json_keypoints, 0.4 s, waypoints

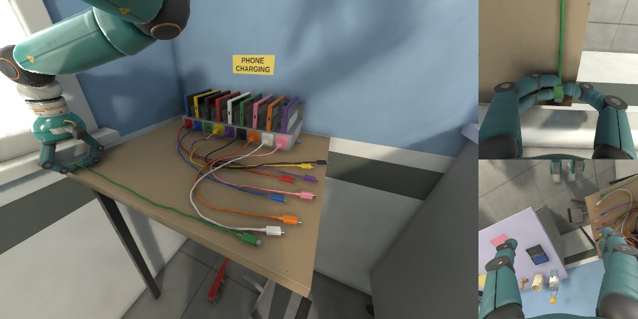R 361 -92 446, 0 0 -100, 0 100 0, 126, tips 0 -75 146, 12 74 147, -12 74 147. L 141 626 -2, -2 6 -100, -94 -33 -1, 8, tips 0 15 128, 12 -7 129, -12 -12 130. Base. Head 46 31. Camera 171 64 254, 60 62 -52, 72 -70 0
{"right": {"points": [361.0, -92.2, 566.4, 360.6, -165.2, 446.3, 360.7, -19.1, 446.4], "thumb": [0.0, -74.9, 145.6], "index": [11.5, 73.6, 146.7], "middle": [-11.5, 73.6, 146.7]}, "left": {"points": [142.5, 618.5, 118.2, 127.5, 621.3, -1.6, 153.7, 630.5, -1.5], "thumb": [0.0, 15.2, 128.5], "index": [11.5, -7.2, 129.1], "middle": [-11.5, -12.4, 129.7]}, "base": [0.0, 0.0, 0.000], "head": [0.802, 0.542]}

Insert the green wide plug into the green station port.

{"right": {"points": [361.1, -91.9, 566.3, 360.7, -164.9, 446.2, 360.8, -18.8, 446.3]}, "left": {"points": [143.3, 617.2, 119.5, 131.8, 621.2, -0.3, 150.7, 627.8, -0.2], "thumb": [0.0, 4.0, 121.7], "index": [11.5, 2.8, 125.1], "middle": [-11.5, -3.2, 125.0]}, "head": [0.799, 0.541]}
